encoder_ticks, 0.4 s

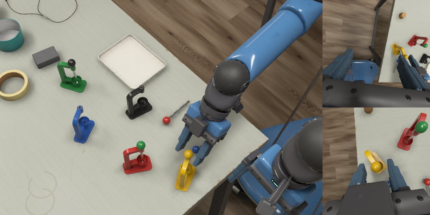R joints -1 -5 96 0 -59 0, 525 -205 110, 53 1 -85, 2 -100 0, 46. L joints -21 26 93 7 -106 -160, 577 -3 295, 18 -20 -96, -7 -98 19, 94. Torso joints 831. Camera 899 84 1076, -37 -38 -85, -71 70 -1
2032,1997,3136,2046,1374,2051,46,1809,2348,3107,2129,847,232,94,831

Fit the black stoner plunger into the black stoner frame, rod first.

2034,1989,3172,2047,1345,2049,46,1809,2348,3108,2129,846,232,94,831
